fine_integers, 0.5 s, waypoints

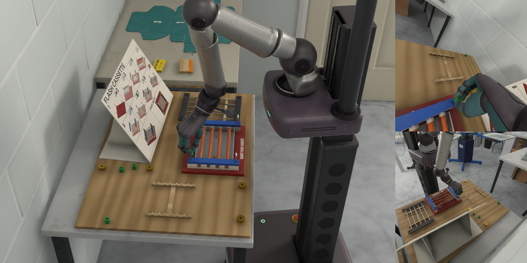R 397 -5 100, 5 3 -100, 82 58 5, 6, tips 14 37 124, 24 58 125, 6 57 124, -10 43 56, -22 41 51. Base. Camera 482 1424 1345, -6 -77 -63, -100 9 -1
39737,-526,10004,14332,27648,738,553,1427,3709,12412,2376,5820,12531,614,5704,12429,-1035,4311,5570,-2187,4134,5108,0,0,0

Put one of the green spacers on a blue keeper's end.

39673,-577,8623,14334,27653,743,0,1818,5573,11698,2097,4487,11986,600,5080,12122,-1058,4345,5545,-2112,4047,5187,5,8,1
